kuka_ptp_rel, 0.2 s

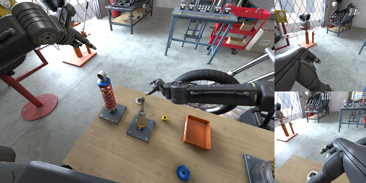R joints 94 32 -114 112 23 -40 142, 533 32 187, 8 70 -71, 99 -11 0, 44, tips 13 1 104, 13 78 105, 5 37 62, -8 34 55, -18 33 50. L joints 96 76 -74 122 60 -75 112, 537 302 401, 52 -45 -73, -66 -75 0, 43, tips 13 0 104, 13 -75 107, 5 -36 62, -8 -34 55, -18 -33 50. Torso joints 747. Base. Camera 130 17 615, 65 13 -75, 20 -98 0

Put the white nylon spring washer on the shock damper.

R: PTP_REL {A1 -5.56, A2 -0.96, A3 -0.46, A4 -6.17, A5 -6.14, A6 3.79, A7 1.77}
R: GRIP(44.2)
L: PTP_REL {A1 -0.06, A2 0.10, A3 -0.02, A4 0.10, A5 -0.05, A6 0.07, A7 0.05}
